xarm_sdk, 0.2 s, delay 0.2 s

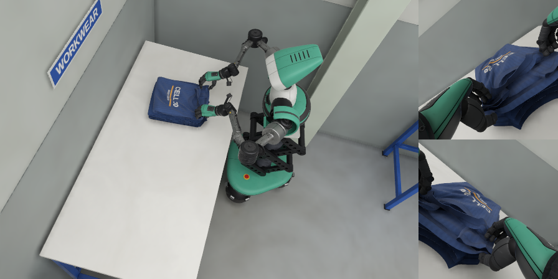R 501 -112 909, 25 9 -96, 96 7 26, 33, tips 16 22 124, 21 70 125, 4 70 125, -12 70 122, -28 71 109. L 494 102 911, 25 -11 -96, -96 9 -26, 33, tips 15 -22 124, 21 -71 125, 4 -70 125, -13 -69 122, -27 -71 109. Base. Camera 520 1337 2623, -4 -53 -85, -99 -11 12
right.set_servo_cartesian([501.2, -112.0, 909.4, 164.9, -3.9, 95.2])
right.set_gripper_position(295)
right.move_thumb(15.6, 22.0, 124.4)
right.move_index(21.1, 70.4, 125.0)
right.move_middle(3.8, 70.2, 125.1)
right.move_ring(-12.0, 69.6, 121.7)
right.move_little(-27.7, 70.6, 109.4)
left.set_servo_cartesian([494.0, 101.6, 911.2, -165.0, -5.0, -96.5])
left.set_gripper_position(293)
left.move_thumb(14.7, -22.3, 124.0)
left.move_index(20.9, -70.9, 125.1)
left.move_middle(4.3, -69.7, 125.0)
left.move_ring(-12.7, -69.3, 121.6)
left.move_little(-27.3, -71.0, 109.4)
base.move(0.0, 0.0, 0.0)

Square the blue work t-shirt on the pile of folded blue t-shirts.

right.set_servo_cartesian([482.3, -111.6, 909.9, 165.8, -3.9, 95.3])
right.set_gripper_position(270)
right.move_thumb(15.2, 23.8, 125.2)
right.move_index(21.2, 68.9, 124.9)
right.move_middle(3.8, 69.7, 125.0)
right.move_ring(-12.0, 69.8, 121.6)
right.move_little(-27.2, 71.7, 109.4)
left.set_servo_cartesian([475.4, 101.5, 913.2, -165.8, -5.0, -96.4])
left.set_gripper_position(236)
left.move_thumb(15.2, -23.6, 124.1)
left.move_index(20.8, -69.2, 125.5)
left.move_middle(4.3, -69.6, 126.0)
left.move_ring(-12.7, -70.1, 121.6)
left.move_little(-27.3, -71.9, 109.4)
base.move(0.0, -0.1, 0.0)
